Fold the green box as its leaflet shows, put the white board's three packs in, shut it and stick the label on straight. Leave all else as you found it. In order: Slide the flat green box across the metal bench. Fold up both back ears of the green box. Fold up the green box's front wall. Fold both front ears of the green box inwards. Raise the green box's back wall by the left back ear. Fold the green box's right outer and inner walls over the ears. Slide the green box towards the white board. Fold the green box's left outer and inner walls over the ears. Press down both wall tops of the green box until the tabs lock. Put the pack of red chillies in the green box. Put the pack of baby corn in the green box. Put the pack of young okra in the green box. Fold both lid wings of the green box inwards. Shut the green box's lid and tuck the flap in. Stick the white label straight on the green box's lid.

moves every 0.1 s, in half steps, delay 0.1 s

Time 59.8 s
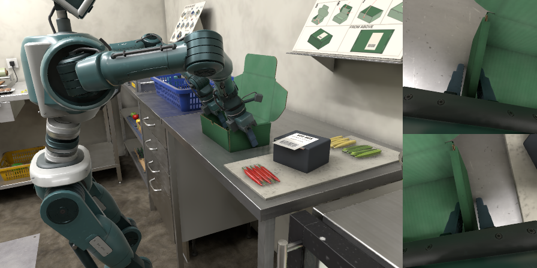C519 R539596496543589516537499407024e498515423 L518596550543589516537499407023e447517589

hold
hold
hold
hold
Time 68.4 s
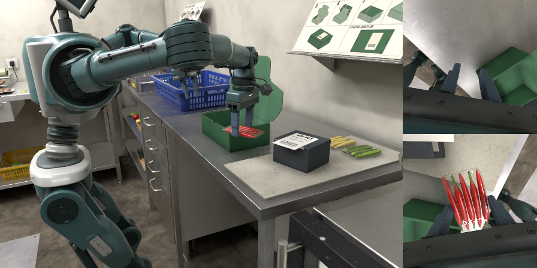C519 R525575471498600502440500420065e490509406 L487568566521597490588476459035e415507616

R491494617502442499500e533496599
R494498620502442499500e528498607
R495500617501444497500e521506605
R493500618501444497500e513510608
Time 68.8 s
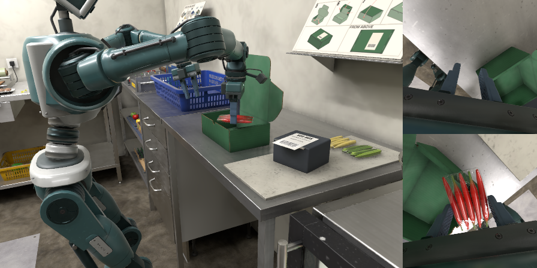C519 R523574497498600501479500402065e497507428 L487568566522597490588476459035e415507616

R492504619501442497500
R494510614501444497500
R493536595501452497500
R495564570501466497500
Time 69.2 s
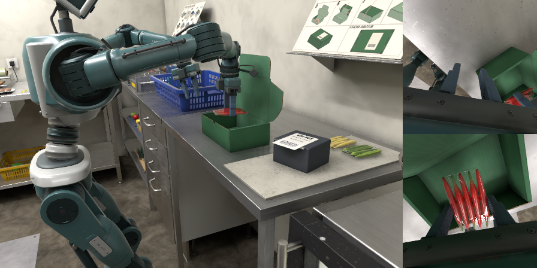C519 R521574522499600500521500402065e498510451 L487568566522597490588476459035e415507616

R498592535500482500500
R500604511500494500500
R501586497
R501552497502502499513
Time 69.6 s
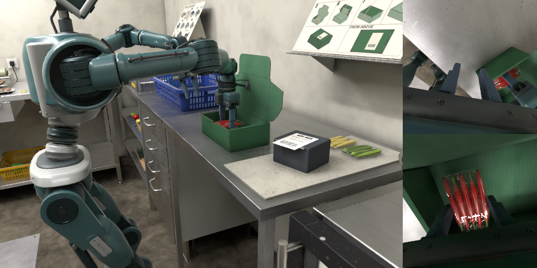C519 R521592532499600499537500407065e497521463 L487568566522597490588476459035e415507616

R499522498
R500506500
hold
hold
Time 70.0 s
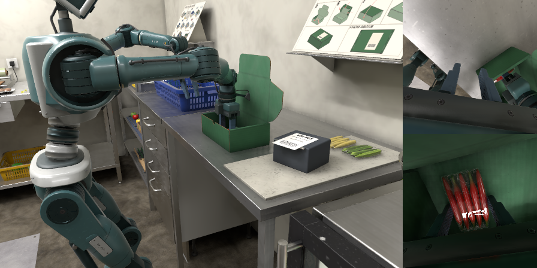C519 R521599531500600500537500407066e497525463 L487568566522597490588476459035e415507616

R501504497500500500500
R501494497
R501454497
R501406497e501444485
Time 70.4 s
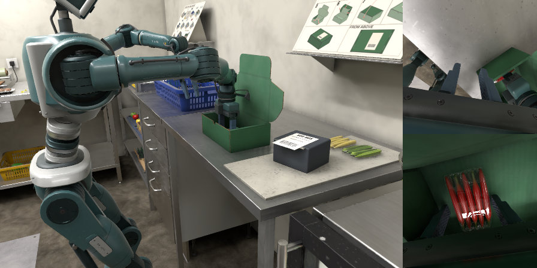C519 R521598531500600500537500407078e497525463 L487568566522597490588476459035e415507616

R498384494501500497500e499430481
R494390485502500495500
R483426461503500486500
R470458437508502476500
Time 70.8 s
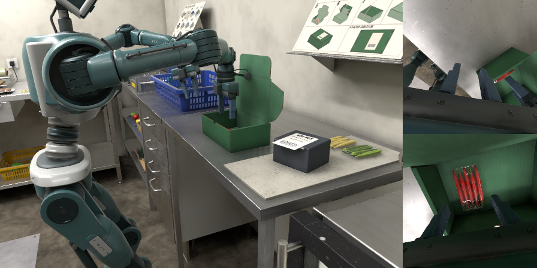C519 R520577530502600501537500407078e497512458 L487568566522597490588476459035e415506616

R459472419510502470510 L488500507
R453472409511502468500 L465498520
R460478428512500474500 L460498524
R478490465 L477500513
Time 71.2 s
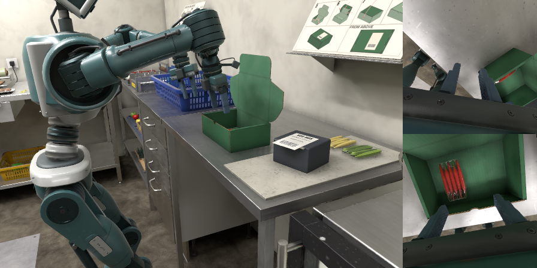C519 R512569514523597508535499406088e497502436 L484568568522597490588476459035e411507617

hold
R502502499498500501500
hold
hold
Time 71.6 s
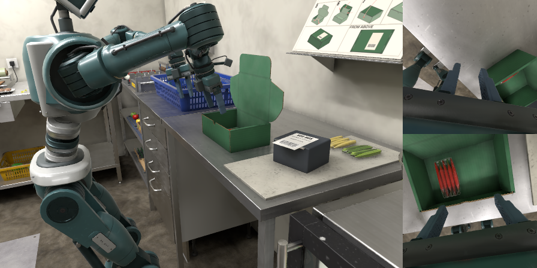C519 R510568509528595511536500407088e496500430 L481568569522597490588476459035e408507619

hold
hold
B504499500
B515494500
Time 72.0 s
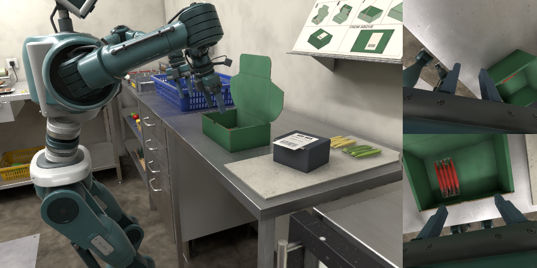C519 R510568509528595511536500407088e496500430 L481568569522597490588476459035e409507619

B530487500
B542481500
B546479500
B541482500
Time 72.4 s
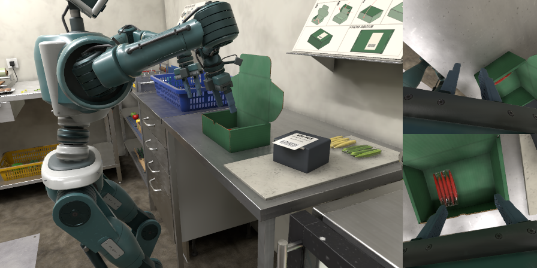C519 R521568509528595511536500407088e508500430 L492568569522597490588476459035e420507618

B529487500
B513494500
hold
hold
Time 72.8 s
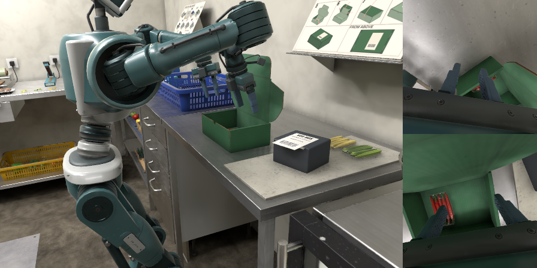C519 R537568508527596511536500407088e522500429 L508568568521597490588476459035e435507617

hold
hold
hold
hold
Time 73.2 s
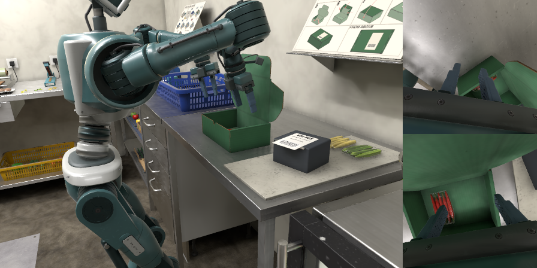C519 R535568508528595511536500407088e521500429 L506568568522597490588476459035e434507617

R525506458501496497500
R552512416503494492500
R563516395505492492500
R564514397503492492500
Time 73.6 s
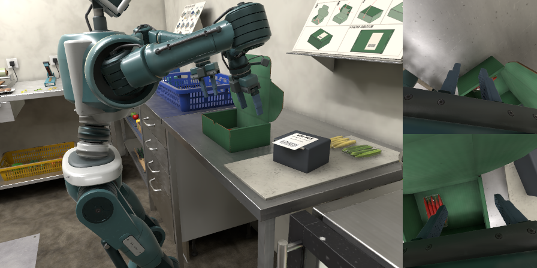C519 R541569500530595512538500407088e520503419 L506568568522597490588476459035e434507617

R568512402503492490500e461524410
R572510408503494490500
R584508417505494490500
R594506432505496490500
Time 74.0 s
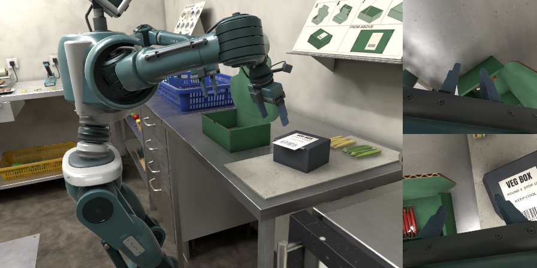C519 R555572478535592517543500410088e513509399 L506568568522597490588476459035e434508617

R607504461504500488500
R616504495504502488500
R613508528504506488500e541500562
R611514550505508490500e548504582
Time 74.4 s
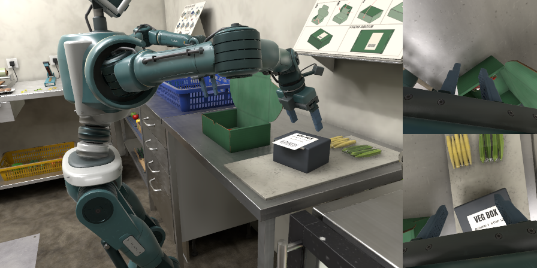C519 R577573469542588521544500410088e512513397 L506568568522597490588476459035e434508617

R603520564505508490500e550510597
R599526569505510490500e547524606
R597528575505510490500
R586528570503510492500
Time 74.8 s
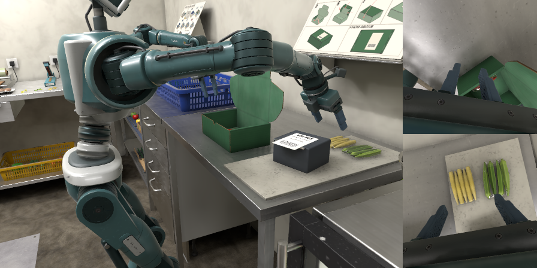C519 R600577481549585521539500408088e522515417 L506568568522597490588476459035e434507617

R554518548502506495500
R517506521
hold
hold
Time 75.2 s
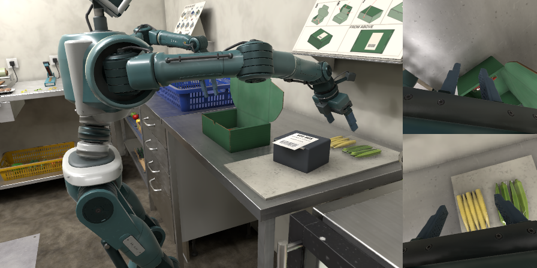C519 R612580490553582520535500406088e526521433 L507568568522597490588476459035e434507617

hold
hold
R512528504500502500497
R521558505
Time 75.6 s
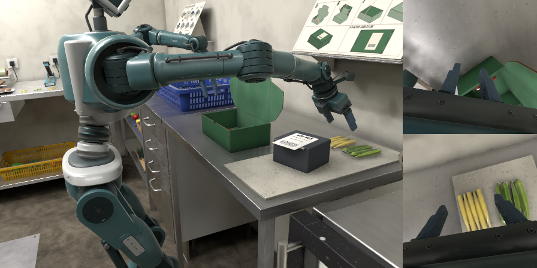C519 R612580490553582520535500406088e526521433 L506568568522597490588476459035e434507617

R515570505500502500497
R505558502
R500542500501500497497
R500528500
